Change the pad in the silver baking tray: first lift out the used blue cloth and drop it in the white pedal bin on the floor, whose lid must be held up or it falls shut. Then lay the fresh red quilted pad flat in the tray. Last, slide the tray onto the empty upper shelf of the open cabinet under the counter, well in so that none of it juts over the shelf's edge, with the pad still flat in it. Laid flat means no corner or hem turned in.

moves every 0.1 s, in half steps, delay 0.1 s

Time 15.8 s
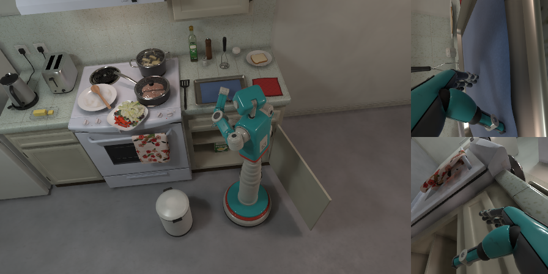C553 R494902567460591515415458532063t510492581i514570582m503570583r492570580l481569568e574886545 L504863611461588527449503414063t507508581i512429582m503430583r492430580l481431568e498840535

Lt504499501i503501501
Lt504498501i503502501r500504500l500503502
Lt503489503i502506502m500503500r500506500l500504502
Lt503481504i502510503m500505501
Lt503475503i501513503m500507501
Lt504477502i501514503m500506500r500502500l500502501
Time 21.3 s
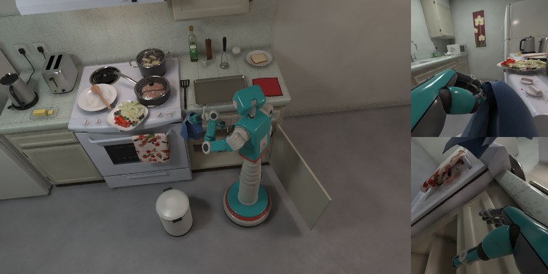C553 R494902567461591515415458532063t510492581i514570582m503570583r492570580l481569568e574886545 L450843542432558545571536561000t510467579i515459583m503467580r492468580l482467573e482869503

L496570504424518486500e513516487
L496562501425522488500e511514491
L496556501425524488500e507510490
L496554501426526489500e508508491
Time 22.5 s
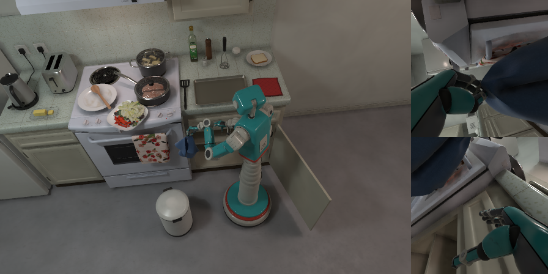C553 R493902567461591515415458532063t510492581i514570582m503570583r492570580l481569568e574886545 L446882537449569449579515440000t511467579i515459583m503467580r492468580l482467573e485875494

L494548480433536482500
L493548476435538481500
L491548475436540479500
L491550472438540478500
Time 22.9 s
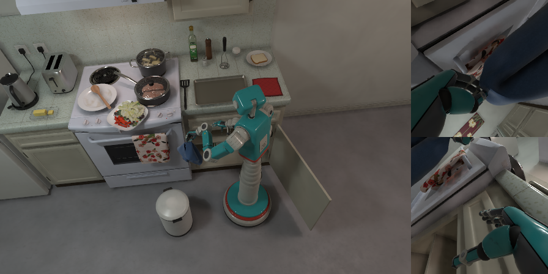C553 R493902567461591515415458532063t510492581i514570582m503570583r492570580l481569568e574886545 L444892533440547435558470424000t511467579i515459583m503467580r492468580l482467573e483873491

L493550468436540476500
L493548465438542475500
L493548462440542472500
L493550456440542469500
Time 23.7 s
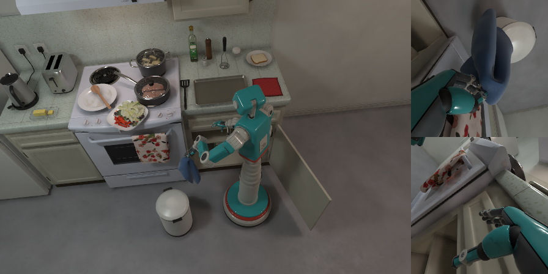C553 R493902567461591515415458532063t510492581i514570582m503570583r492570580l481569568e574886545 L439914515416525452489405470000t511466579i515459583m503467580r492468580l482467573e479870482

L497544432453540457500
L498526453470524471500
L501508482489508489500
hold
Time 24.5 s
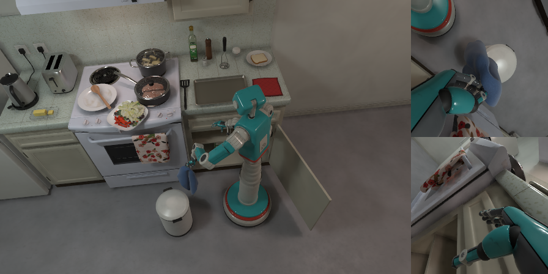C553 R493902567461591515415458532063t510492581i514570582m503570583r492570580l481569568e574886545 L438922504414535463462408503000t511466579i515459583m503467580r492468580l482467573e478868478

L501496504
L503496506
hold
hold
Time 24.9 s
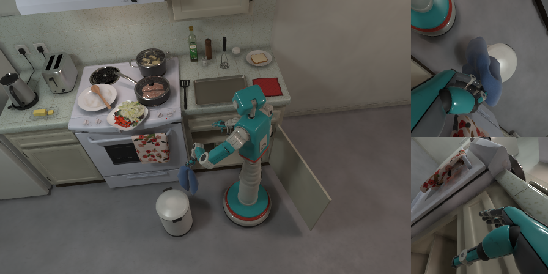C553 R493902567461591515415458532063t510492581i514570582m503570583r492570580l481569568e574886545 L438922505414535463462408503000t511466579i515459583m503467580r492468580l482467573e477868478

hold
hold
R503502500 L501502499
R503508500e496512501 L501508499e496508501
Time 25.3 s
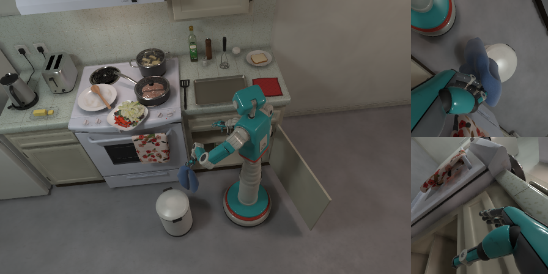C553 R493902567461591515415458532063t510492581i514570582m503570583r492570580l481569568e574886545 L438922505414535463462408503000t511466579i515459583m503467580r492468580l482467573e478868478

R503518500e496522501 L503516500e496520501
R501526499e496530501 L503524500e497530500
R501534499e496536501 L503532500e499536501
R503542500e497540500 L501542499e499544501
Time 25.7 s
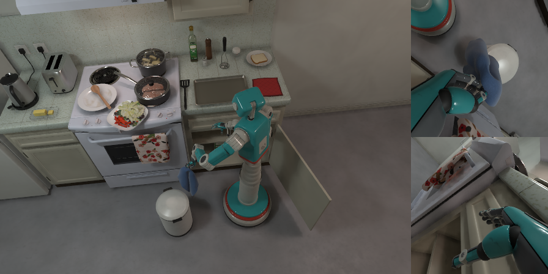C553 R493907567461591515415458532063t510492581i514570582m503570583r492570580l481569568e574890545 L438927505414535463462408503000t511466579i515459583m503467580r492468580l482467573e477872478

R503548500e497542500 L501548499e501548504
R503552500e497542500 L503552500e501548507
R501546499e497542500 L503546500e499546504
R501542499e496542501 L503542500e497544503
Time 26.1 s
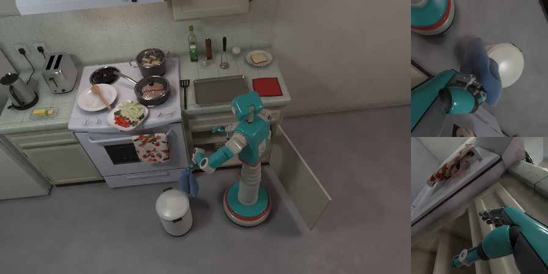C553 R494918567461591515415458532063t510492581i514570582m503570583r492570580l481569568e575898545 L438938505414535463462408503000t511466579i515459583m503467580r492468580l482467573e477882479

R503542500e496542501 L503540500e499544501
R503538500e496542501 L501536499e497542500
R503538500e496542501 L501538499e497542500
R503542500e496542501 L503542500e497544503
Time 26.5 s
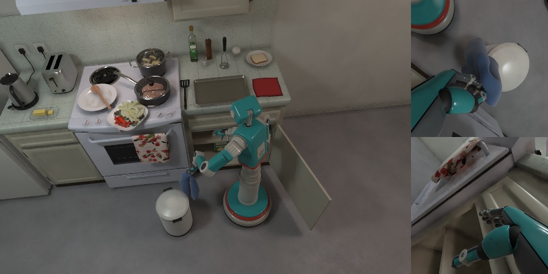C553 R494927567461591515415458532063t510492581i514570582m503570583r492570580l481569568e575907544 L438947505414535463462408503000t511466579i515459583m503467580r492468580l482467573e477891478

R501542501e496542501 L503540500e496544501
R500540500e494542503 L501540499499502499500e496544501
R501540499499500499500e497542503 L501538499e496544501
R503538500e497542503 L503538500500500500500e496544501
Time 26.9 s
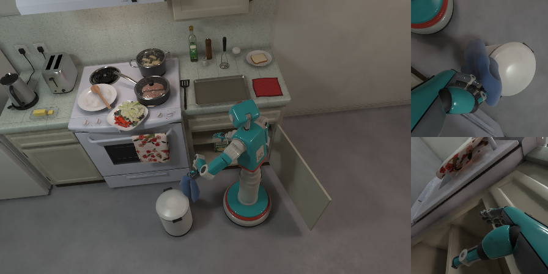C553 R493936567461591515415458532063t510492581i514570582m503570583r492570580l481569568e574916544 L438956505414535463461408504000t511466579i515459583m503467580r492468580l482467573e476901478

R503540500500500500500e497542500 L503540500e497544503
R503540500e497542500 L501538499e496544501
R503542500e499542501 L501540499e496544501
R501544499e497542503 L503542500e497544503
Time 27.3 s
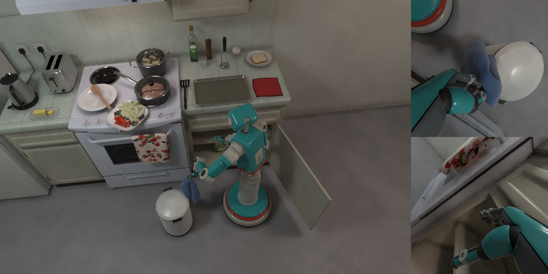C553 R494945567461591514415459532063t510492581i514570582m503570583r492570580l481569568e574925544 L438965504414535463461408503000t511466579i515459583m503467580r492468580l482467573e475910477

R500540500e496542501 L501538501e497544503
R501538501e496542501 L500538500e496544501
R503538500e499542501 L501538499e496544501
R501542499e499542501 L503540500e496544501
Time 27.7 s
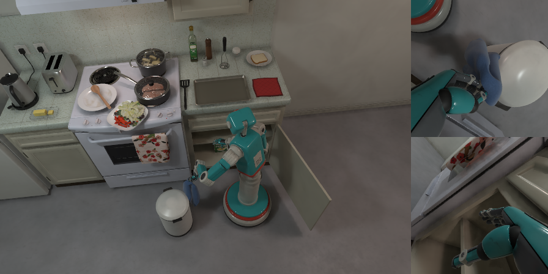C553 R494954567461591514415459532063t510492581i514570582m503570583r492570580l481569568e574934544 L438974505414535463461408503000t511466579i515459583m503467580r492468580l482467573e475919477

R501544499e497542500 L503542500e497544503
R503542500e497542500 L501540499e497544503
R501538501e497542500 L501538499e496542501
R500538500e496542501 L501538501e496542501
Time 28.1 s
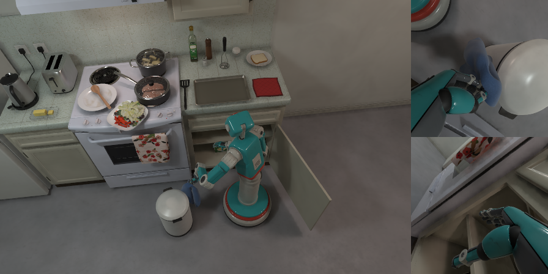C553 R494963567461591514415459532063t510492581i514570582m503570583r492570580l481569568e574943544 L438983504414535463461408503000t511466579i515459583m503467580r492468580l482467573e474929477

R501538499e499540501 L501538501e496544501
R503536500e499540501 L500534500e494542500
R501528501e496540501 L501528499e494540497
R500520500501500501500e496532501 L501520499500500503500e494530497
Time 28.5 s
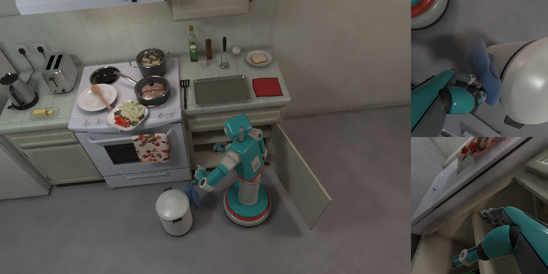C553 R494971567461591514415459532063t510492581i514570582m503570583r492570580l481569568e574952544 L438991505414535463461408503000t511466579i515459583m503467580r492468580l482467573e473938476

Re497518500 L500510500e497518500
hold
R503502500
hold
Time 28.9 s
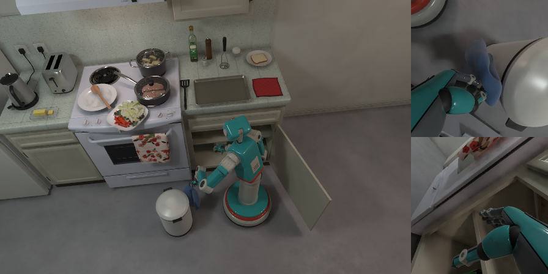C553 R493973567461591515415458532063t510492581i514570582m503570583r492570580l481569568e574956543 L438993505413534463462407503000t511466579i515459583m503467580r492468580l482467573e472942475

hold
L503498500
hold
hold
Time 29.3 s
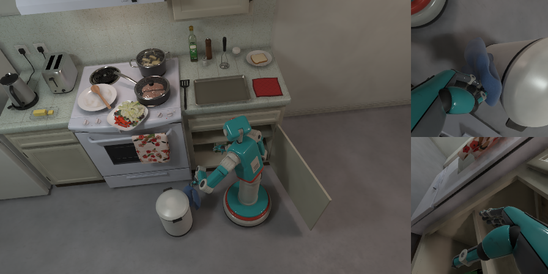C553 R494973567461591515415458532063t510492581i514570582m503570583r492570580l481569568e574956543 L438993505413534463462407503000t511466579i515459583m503467580r492468580l482467573e472942475

hold
hold
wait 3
L487518490
L474536480
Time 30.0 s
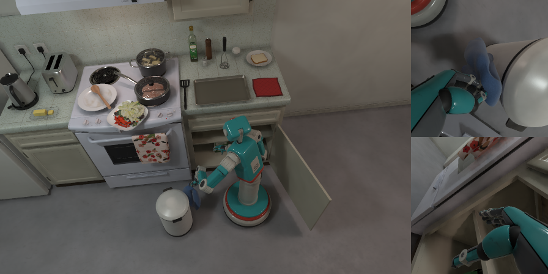C553 R494973567461591515415458532063t510492581i514570582m503570583r492570580l481569568e574956543 L438994504413534463462408503000t511466579i515459583m503467580r492468580l482467573e472942475

L470542476
L470540476
L474536478
L477528480
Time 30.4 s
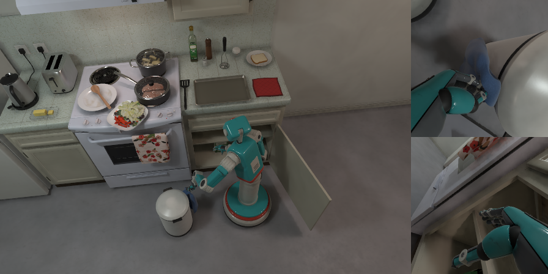C553 R494973567461591515415458532063t510492581i514570582m503570583r492570580l481569568e574956543 L431999500413534463462407503000t511466579i515459583m503467580r492468580l482467573e473943478

L481516485
L486504489
L489498492
L487498490
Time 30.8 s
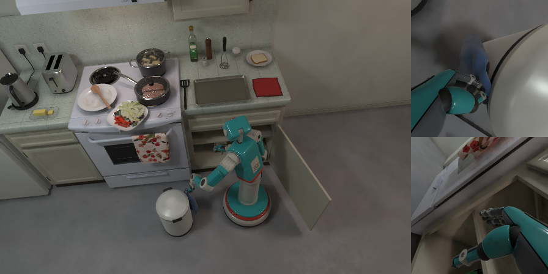C553 R494973567461591515415458532063t510492581i514570582m503570583r492570580l481569568e574956543 L428999497413534464462408503000t511466578i514459583m503467580r492468580l482467573e473944480

L489498489
L493496490
L496488493
L496478493
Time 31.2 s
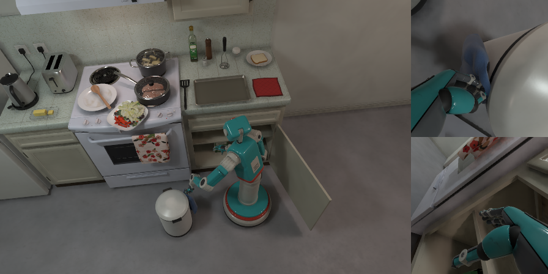C553 R494973567461591515415458532063t510492581i514570582m503570583r492570580l481569568e574956543 L427999496414535464462408503000t510465578i514458583m503467580r492468580l482467573e473944480

L496472493i499516494
L497470492
L496470493
L497470494
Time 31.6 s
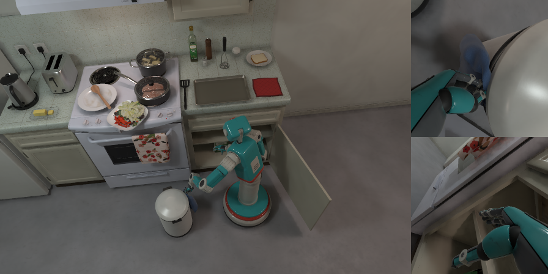C553 R494973567461591515415458532063t510492581i514570582m503570583r492570580l481569568e574956543 L426999495414535463462408503000t511464578i515457584m503466580r492468580l482467573e471941476

L500464492490504496500
L501460490482506493500
L503458489477508492500
L504456487477510492500
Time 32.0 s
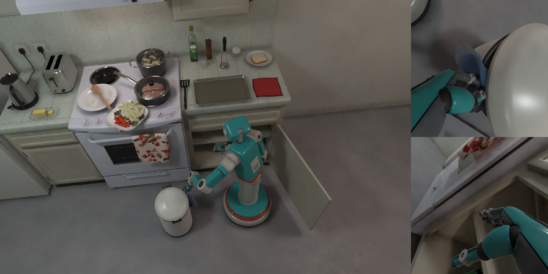C553 R494973567461591515415458532063t510492581i514570582m503570583r492570580l481569568e574956543 L426994494414535463459410512000t511464578i515457584m503466580r492468580l482467573e470938473

L504456484476510490500
L504456482473510490500
L505454477473510490500
L505454475473510490500
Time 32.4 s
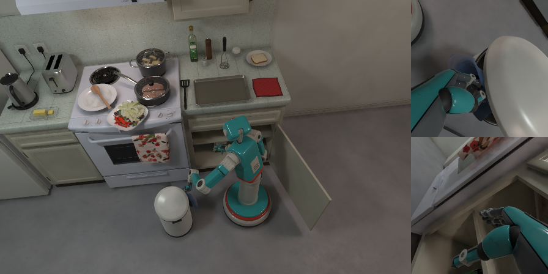C553 R494973567461591515415458532063t510492581i514570582m503570583r492570580l481569568e574956543 L427985490413535464454417531000t511464578i515458584m503466580r492468580l482467573e468934471

L500460472479508490500
L491466472484506493500
L486470469487504496500
L484472470489504497500
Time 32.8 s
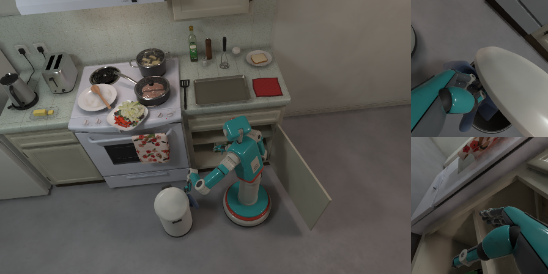C553 R494973567461591515415458532063t510492581i514570582m503570583r492570580l481569568e574956543 L426977484414535463451426545000t511464578i515458584m503466580r492468580l482467573e466929467

L490482482
hold
hold
hold
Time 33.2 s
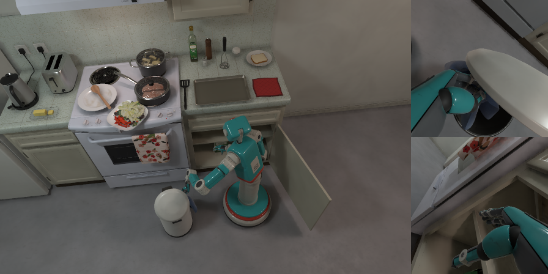C553 R494973567461591515415458532063t510492581i514570582m503570583r492570580l481569568e574956543 L424974481414534463451428549000t511464578i515458584m503466580r492468580l482467573e466926465

hold
hold
L480488500501500496500
L459476502503500491500
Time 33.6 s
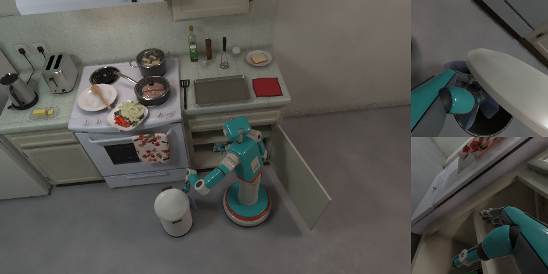C553 R494973567461591515415458532063t510492581i514570582m503570583r492570580l481569568e574956543 L423974481414535463450428549000t511464578i515458584m503466580r492468580l482467573e466926465

L453472502504500490500
L453474499504500490500
L458478492504500490500
L463480483504500490500
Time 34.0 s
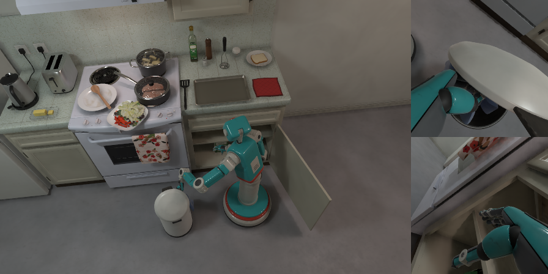C553 R494973567461591515415458532063t510492581i514570582m503570583r492570580l481569568e574956543 L413969481417542464445430546000t511464578i515458584m503466580r492468580l482467573e464925468

L470484473504502490500
L474488466504502487500
L478490462504500487500
L481490462506500489500
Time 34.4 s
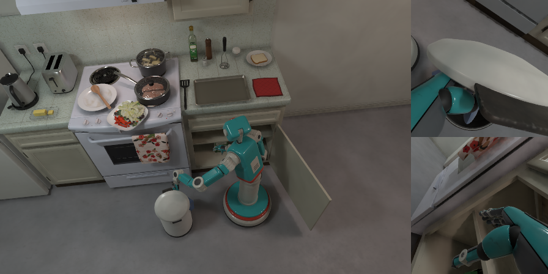C553 R494973567461591515415458532063t510492581i514570582m503570583r492570580l481569568e574956543 L406967475421551466439434544000t511464578i515458584m503466580r492468580l482467573e462923469

L490494476
hold
hold
hold
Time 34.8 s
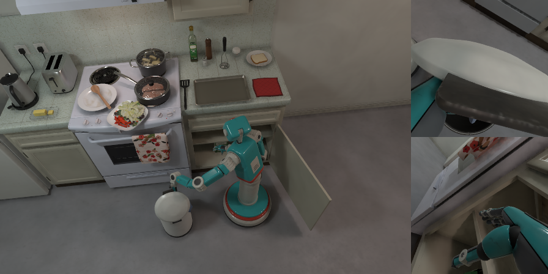C553 R494973567461591515415458532063t510492581i514570582m503570583r492570580l481569568e574956543 L404967471423554467437436543000t511464578i515458584m503466580r492468580l482467573e462922469

hold
hold
hold
hold
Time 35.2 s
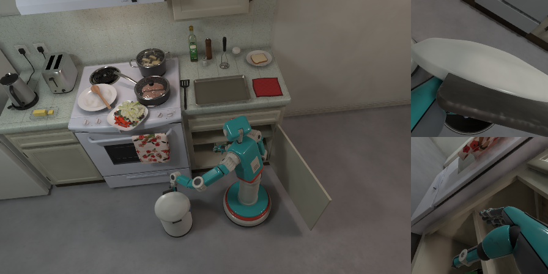C553 R494973567461591515415458532063t510492581i514570582m503570583r492570580l481569568e574956543 L404967471423554467437436543000t511464578i515458584m503466580r492468580l482467573e462922469

hold
hold
hold
hold
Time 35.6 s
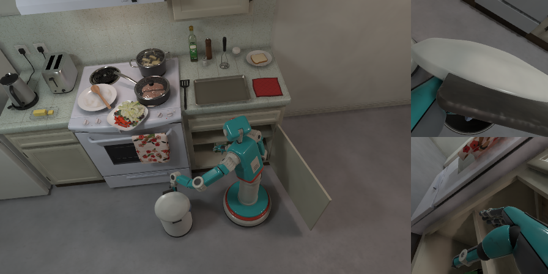C553 R494973567461591515415458532063t510492581i514570582m503570583r492570580l481569568e574956543 L404967471423554467437436543000t511464578i515458584m503466580r492468580l482467573e462922469

hold
hold
hold
hold
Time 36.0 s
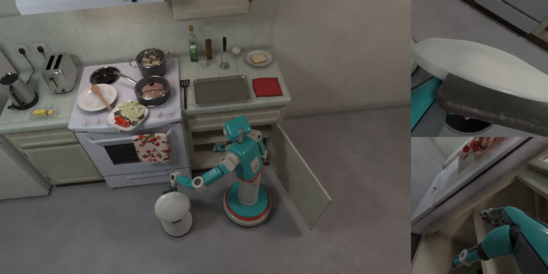C553 R494973567461591515415458532063t510492581i514570582m503570583r492570580l481569568e574956543 L404967471423554467437436543000t511464578i515458584m503466580r492468580l482467573e462922469

hold
hold
hold
hold
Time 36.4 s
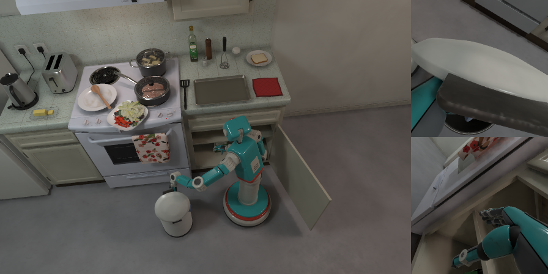C553 R494973567461591515415458532063t510492581i514570582m503570583r492570580l481569568e574956543 L404967471423554467437436543000t511464578i515458584m503466580r492468580l482467573e462922469

hold
hold
hold
hold
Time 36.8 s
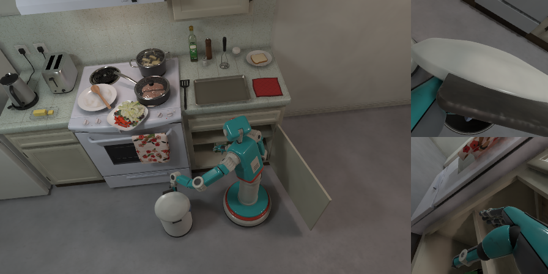C553 R494973567461591515415458532063t510492581i514570582m503570583r492570580l481569568e574956543 L404967471423554467437436543000t511464578i515458584m503466580r492468580l482467573e462922469

hold
hold
hold
hold
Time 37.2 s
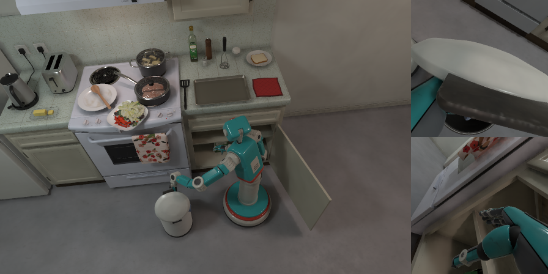C553 R494973567461591515415458532063t510492581i514570582m503570583r492570580l481569568e574956543 L404967471423554467437436543000t511464578i515458584m503466580r492468580l482467573e462922469

hold
hold
hold
hold
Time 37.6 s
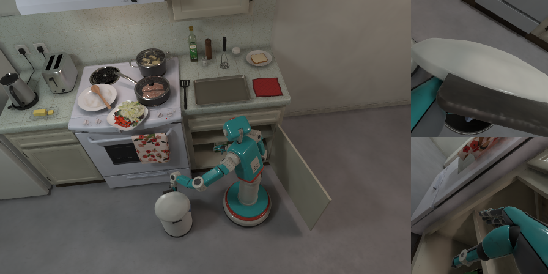C553 R494973567461591515415458532063t510492581i514570582m503570583r492570580l481569568e574956543 L404967471423554467437436543000t511464578i515458584m503466580r492468580l482467573e462922469

L489488500
L473482502
L466480503
L468480504
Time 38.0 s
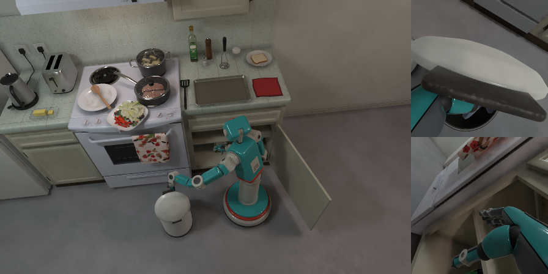C553 R494973567461591515415458532063t510492581i514570582m503570583r492570580l481569568e574956543 L400964471423554467436436543000t511464578i515458584m503466580r492468580l482467573e461922472

L482486502
hold
L503496500
hold
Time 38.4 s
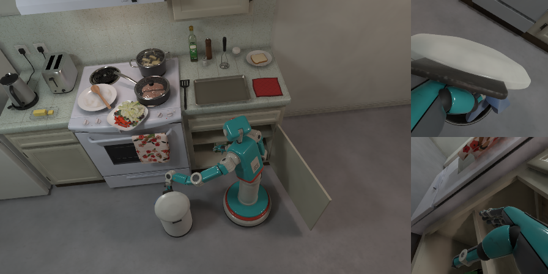C553 R494973567461591515415458532063t510492581i514570582m503570583r492570580l481569568e574956543 L396963472423554467437436543000t511464578i515458584m503466580r492468580l482467573e459922477

hold
hold
hold
hold
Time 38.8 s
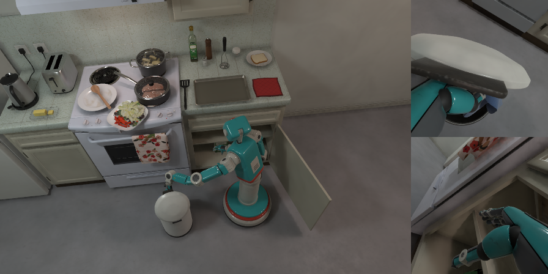C553 R494973567461591515415458532063t510492581i514570582m503570583r492570580l481569568e574956543 L396963472423554467437436543000t511464578i515458584m503466580r492468580l482467573e458922477

hold
L513498498
L520498500t501492496m500501500
L516496498t500501500i498509497m500496502r499494501l499495501
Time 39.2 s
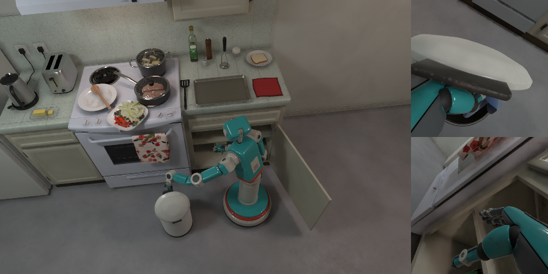C553 R494973567461591515415458532063t510492581i514570582m503570583r492570580l481569568e574956543 L397963472423554467437436543000t511464578i515458584m503466580r492468580l482467573e459922476

Lt499517504i498496499m500489502r499486501l499486501
L504498501t499529504i499487499m500481502r499479500l500478500
Lt500530504i499485499r500485499l500482499
Lt500521501i499487499m500481500r501491499
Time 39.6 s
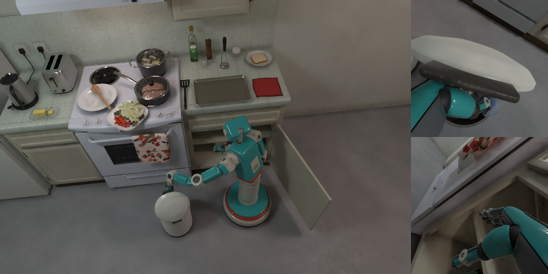C553 R494973567461591515415458532063t510492581i514570582m503570583r492570580l481569568e574956543 L398963472423554467437436543020t510482582i514449583m503455582r491452581l481450574e460922474

Lt500508500i499493499m500486499r501494499l501495499
Lm500489499
Lt500499500
Li500503500
